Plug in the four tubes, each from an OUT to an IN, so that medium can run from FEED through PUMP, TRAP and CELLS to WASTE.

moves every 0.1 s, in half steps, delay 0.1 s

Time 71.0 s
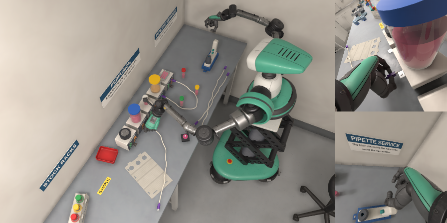C556 R568830642470593478441500580016t517525606i517569608m506543574r490540566l478539559e676821629 L461888479484597518546491588003t518466606i518442608m506455563r490458556l478458551e544837435

L485498508500498500500
L484498510
L488498507
L491498503
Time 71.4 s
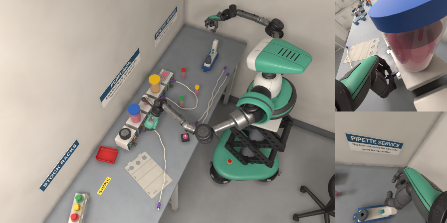C556 R568831642470593478441500580016t517525606i517569608m506543574r490540566l478539559e676821629 L459888480484597518545491589003t518466606i518442608m506455563r490458556l478458551e543837438

L493498504
L495500503504500499500
L495500503509500497500
L495500503500500500500
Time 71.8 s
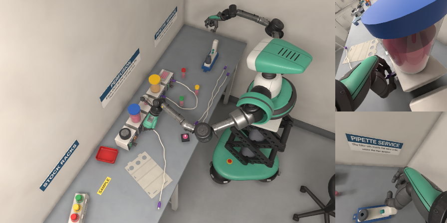C556 R568830642470593478441500580016t517525606i517569608m506543574r490540566l478539559e676821629 L458888481484597519545490589003t517466606i518442608m506455563r490458556l478458551e542837439

L494498505490500505500t503487493i503513491
L494498505495500503500t504478486i505521483m500500501r500500501l500500501e496492507
L494500505507500498500t506471478i507527476
L492498506512498495500t505470478r500499500
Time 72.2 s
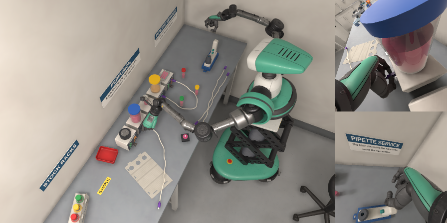C556 R569830642470593478441500580016t517525606i517569608m506543574r490540566l478539559e676821629 L457888481484597517545492589002t517466606i518442608m506455563r490458556l478458551e542836440

L488498507510496495500t506469477i508528475l501500499
L484496510500496500500m500500499
L481498513490496505500
L481498513484498510500
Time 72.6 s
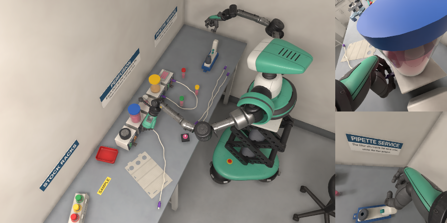C556 R569830642470593478441499580016t517525606i517569608m506543574r490540566l478539559e676821629 L457888482486597521543487589002t516464606i518441608m506455563r490457556l478458551e541836441

L481500513485500508500
L483500509500500500500
L486498506514500494500
L486496506514500494500
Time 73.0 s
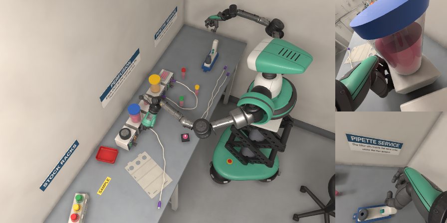C556 R569830642470593478440499580016t517525606i517569608m506543574r490540566l478539559e676821629 L455888482482598514542495591000t514463606i518440608m506455563r490457556l479458551e540836445

hold
hold
L498498501t509472476i508530475
L507498496502502501500
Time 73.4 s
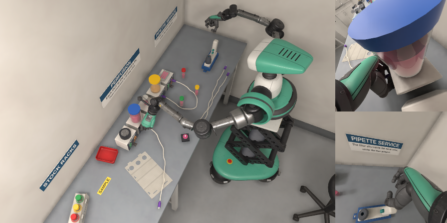C556 R569830642470593478441499580016t517525606i517569608m506543574r490540566l478539559e676821629 L455888482485597519541489590000t514463606i518440608m506455563r490457556l479458551e541836445

L509498497
hold
hold
hold
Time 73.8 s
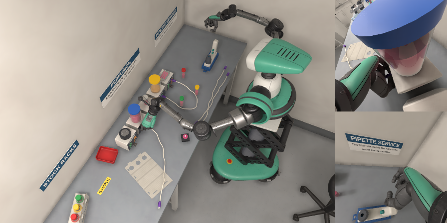C556 R568831642470593478441500580016t517525606i517569608m506543574r490540566l478539559e676821630 L456888482485597520542488590000t516463606i518440608m506455563r490457556l479458551e541836442

hold
L503498497t504479485i505524484
Lt501493496i501508496
Lt500501500i500499500
L505498497t500501500i500498500
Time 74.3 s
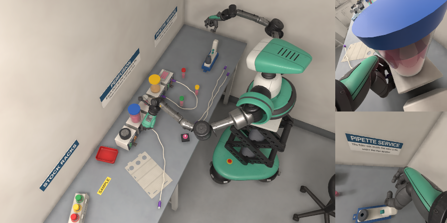C556 R568831642470593478441500580016t517525606i517569608m506543574r490540566l478539559e676821629 L456888482485597520542488590001t516463606i518440609m506455563r490457556l479458551e541836442

Lt500502500i500497500
Lt500503500i500497500
Lt500508501i499494499m500501502r500501502l500501501
Lt500510501i499493499m500501506r500502503l500501503
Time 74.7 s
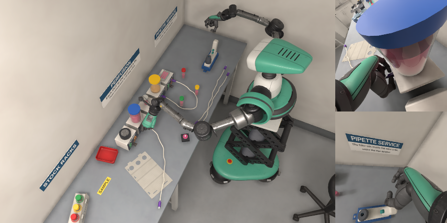C556 R568831642470593478440500580016t517525606i517569608m506543574r490540566l478539559e676821629 L456888482485597520542488590005t516465606i518437608m506455563r490457556l479458551e541836442

Lt501508501i499496499r500503504l500501503
Lt501504499m500500506r500501505l500501505
Lt501501499m500500506
Lr500500504l500500503
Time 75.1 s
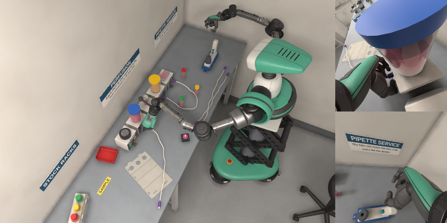C556 R568831642470593478441500580016t517525606i517569608m506543574r490540566l478539559e676821629 L456888482485597520542488590017t517475607i517431607m506456570r490459562l478460556e541836442

L502496499m500500503r500500502
L511484493r500500502l500500502
L522468484500502500500r500500502
L534452477501512502500
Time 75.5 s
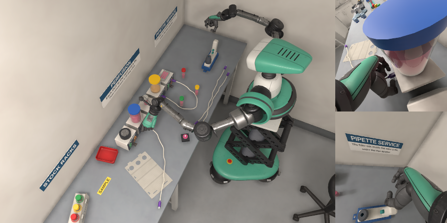C556 R568831642470593478441500580016t517525606i517569608m506543574r490540566l478539559e676821629 L458886481485597520542488590016t517475606i517431607m506456574r490459565l478460558e542836440

L542440473501522502500l501501501
L544432472501528502500
L545428474501532502500
L547426475503532505500e539460426
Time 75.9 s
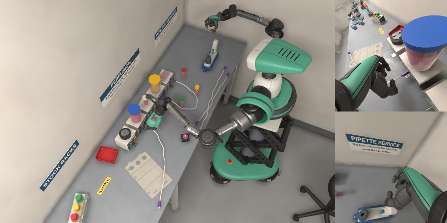C556 R568830642470593478440500580016t517525606i517569608m506543574r490540566l478539559e676821629 L466873476486596523556489582016t517475606i517431607m506456574r490459566l479461560e546832427

L547424475503532505500
L547422475503530503500
L545426476501528502500
L537440482501522502500
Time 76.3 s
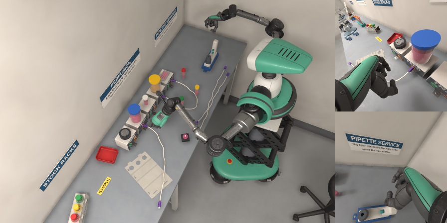C556 R568831642470593478440500580016t517525606i517569608m506543574r490540566l478539559e676821629 L476857471488595528573490568016t517475606i517431607m506456574r490459566l479461560e555824412

L525456487502514501500
L512478493
L504492499500502500500
hold
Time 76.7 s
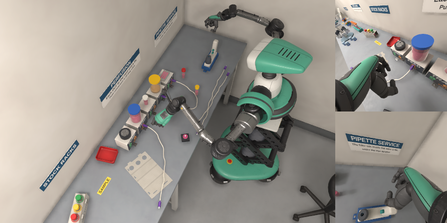C556 R568831642470593478441500580016t517525606i517569608m506543574r490540566l478539559e676821629 L481849469489595529579490561016t517475606i517431607m506456574r490459566l479461560e560821406

hold
hold
B500503500
B500508500
L499500498 B500514500
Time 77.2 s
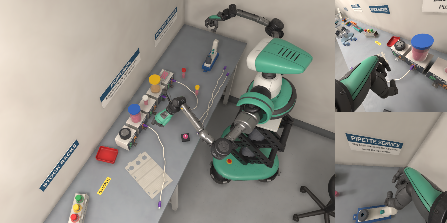C556 R568831642470593478441500580016t517525606i517569608m506543574r490540566l478539559e676821629 L481849469489595529579491561016t517475606i517431607m506456574r490459566l479461560e560821406

R497498495500500500500 B500519500
B500524500
B500529500
B500534500
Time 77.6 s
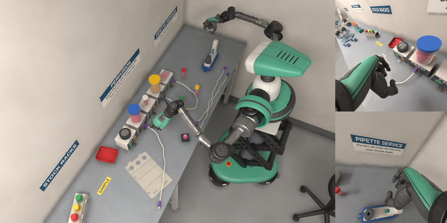C556 R565831636470593478440500580016t517525606i517569608m506543574r490540566l478539559e673821623 L477849462489595529579491561016t517475606i517431607m506456574r490459566l479461560e557821400

B500539500
B499543500
B499547500
B500551500
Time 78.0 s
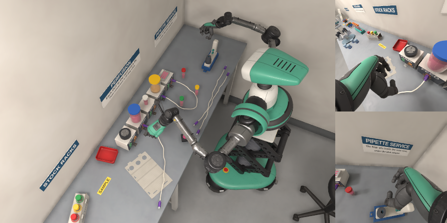C556 R557831622470593478441500580016t517525606i517569608m506543574r490540566l478539559e665821609 L469849449489595529579491561016t517475606i517431607m506456574r490459566l479461560e549821386

B500555500
B500558500
B499560500
B500562500
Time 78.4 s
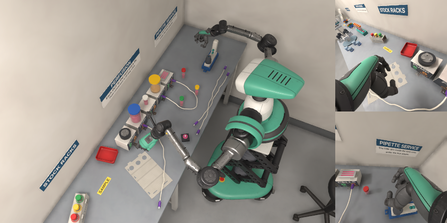C556 R547831602470593478441500580016t517525606i517569608m506543574r490540566l478539559e655821589 L459849429489595529579491561016t517475606i517431607m506456574r490459566l479461560e539821366

B499564500
B500566500
B499567500
B500568501
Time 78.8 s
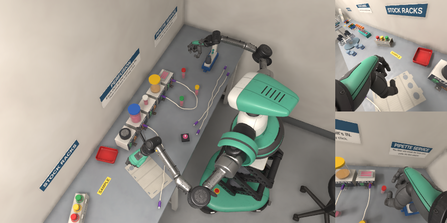C556 R534831579470593478441500580016t517525606i517569608m506543574r490540566l478539559e642821566 L446849405489595529579491561016t517475606i517431607m506456574r490459566l479461560e526821343

B499568501
B500567500
B500566500
B500565500
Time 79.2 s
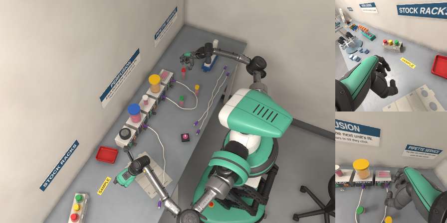C556 R520831554470593478440500580016t517525606i517569608m506543574r490540566l478539559e628821541 L433850380489595529579491561016t517475606i517431607m506456574r490459566l479461560e513821318

B499564500
B499562500
B500559500
B500555500
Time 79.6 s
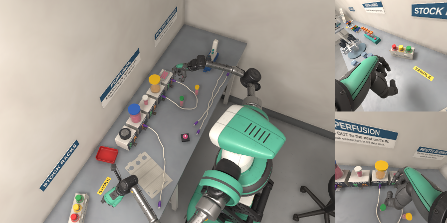C556 R508831530470593478440500580016t517525606i517569608m506543574r490540566l478539559e616821518 L420850357489595529579491561016t517475606i517431607m506456574r490459566l479461560e500821294

B500552500
B499549500
B500545500
B500541500
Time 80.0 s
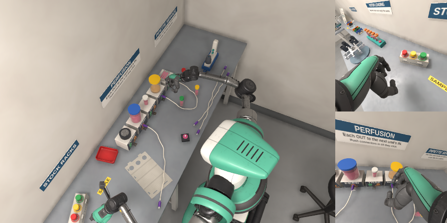C556 R497831511470593478440500580016t517525606i517569608m506543574r490540566l478539559e605821498 L409850337489595529579491561016t517475606i517431607m506456574r490459566l479461560e490821275

B500536500
B499531500
B500526500
B500521500
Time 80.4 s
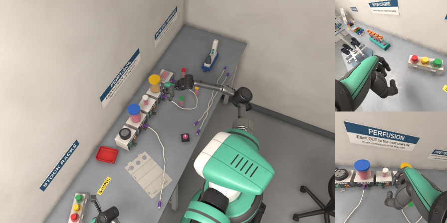C556 R490831497470593478440500580016t517525606i517569608m506543574r490540566l478539559e598821485 L402850323489595529579490561016t517475606i517431607m506456574r490459566l479461560e482821261

B500516500
B500510500
B500505500
hold
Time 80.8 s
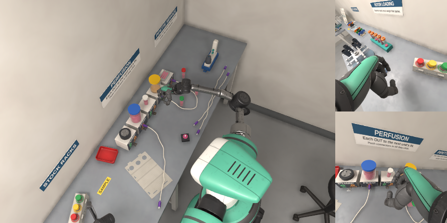C556 R486830491470593478440500580016t517525606i517569608m506543574r490540566l478539559e594821478 L399850317489595529579490561016t517475606i517431607m506456574r490459566l479461560e479821255

hold
hold
hold
hold
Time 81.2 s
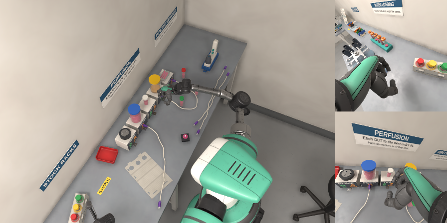C556 R487831491470593478440500580016t517525606i517569608m506543574r490540566l478539559e594821478 L399849317489595529579491561016t517475606i517431607m506456574r490459566l479461560e479821255

R499502477500498500500 L503492509502508501500
R497506453500496500500 L510482524501518502500
R496508424500494500500 L513472539501528504500
R492512402498492501500 L517466549503534505500
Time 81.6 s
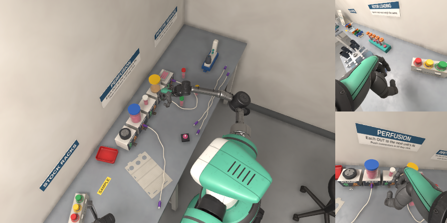C556 R486831486470593478439500579016t517525606i517569608m506543574r490540566l478539559e595821478 L400848319490595530582491556016t517475606i517431607m506456574r490459566l479461560e479820255

R491514391498490501500 L517464555505538506500
R491516391498488499500 L517462555504540507500
R491514391498488499500 L517462555504540507500
R491516391498488499500 L519462556503540505500
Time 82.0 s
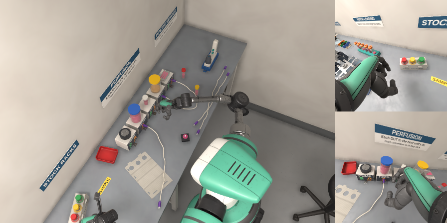C556 R484834465471592475434500575016t517525606i517569608m506543574r490540566l478539559e592822478 L403841330494594534594494533016t517475606i517431607m506456574r490459566l479461560e478820256

R491518391498488501500e458506502 L519462556503540505500
R491520393499488502500 L515462553505538506500
R492520393499488502500 L512470543505532506500
R492524393498488499500 L509480532503524505500
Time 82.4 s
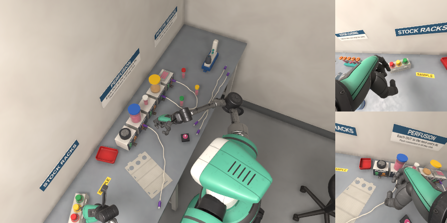C556 R482838442472592472428500570016t517525606i517569608m506543574r490540566l478539559e583824479 L407833342500593537600498505016t517475606i517431607m506456574r490459566l479461560e475820259

R491524393498486499500 L506488516501512502500
R491526393498486499500 L502494507
R492528393498486501500e424518483
R492530393498486501500e423516479
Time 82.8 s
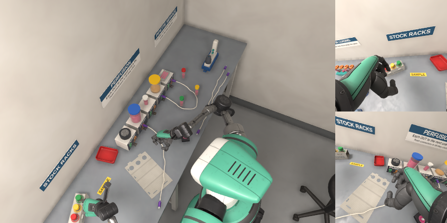C556 R481843420475592469422500563016t517525606i517569608m506543574r490540566l478539559e568829477 L408830347502593537600500494016t517475606i517431607m506456574r490459566l479461560e473820260

R494532396498484501500 L501500498
R493534398498484501500
R493540398498484501500
R495544400498482501500
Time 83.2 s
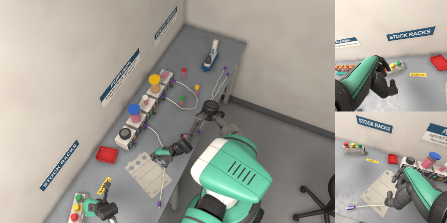C556 R479850398478591465416501554016t517525606i517569608m506543574r490540566l478539559e552833471 L408830347502593537600500494016t517475606i517431607m506456574r490459566l479461560e473820260

R496550403498480501500e443526460
R497554405498478501500
R497562411498478501500
R498570418497476503500
